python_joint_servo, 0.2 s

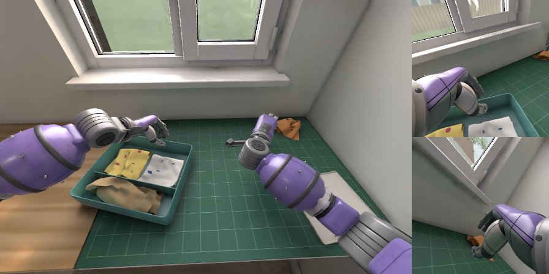R joints 60 28 -52 93 -36 -76 84, 644 -206 96, 61 -31 -73, 63 -37 68, 46, tips 15 16 124, 21 77 125, 4 77 125, -13 78 122. L joints 66 57 -49 112 46 -49 55, 550 165 118, 11 -38 -92, -99 4 -14, 20, tips 15 -29 124, 21 -64 125, 4 -65 125, -12 -65 122. Torso joints 430. Base. Head 2 45. Camera 168 3 515, 71 3 -71, 4 -100 0
right.servo_j([1.046, 0.481, -0.906, 1.631, -0.620, -1.334, 1.470])
right.gripper.move(0.046)
right.move_thumb(0.015, 0.016, 0.124)
right.move_index(0.021, 0.077, 0.125)
right.move_middle(0.004, 0.077, 0.125)
right.move_ring(-0.013, 0.078, 0.122)
left.servo_j([1.155, 0.989, -0.859, 1.955, 0.811, -0.859, 0.953])
left.gripper.move(0.020)
left.move_thumb(0.015, -0.029, 0.124)
left.move_index(0.021, -0.064, 0.125)
left.move_middle(0.004, -0.065, 0.125)
left.move_ring(-0.012, -0.065, 0.122)
torso.move(0.430)
base.move(0.000, 0.000, 0.000)
head.move(0.036, 0.784)

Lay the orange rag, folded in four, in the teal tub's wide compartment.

right.servo_j([1.068, 0.447, -0.899, 1.477, -0.704, -1.307, 1.540])
left.servo_j([1.155, 0.989, -0.859, 1.954, 0.812, -0.858, 0.952])
left.move_ring(-0.013, -0.065, 0.121)
head.move(0.034, 0.784)
